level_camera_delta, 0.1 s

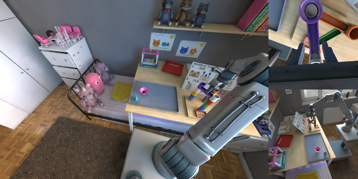R 583 543 427, 0 100 0, 95 0 31, 41. Base. Camera 784, 0 78 63, 100 0 0

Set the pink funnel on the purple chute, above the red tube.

R458487512500501500500 B500500500
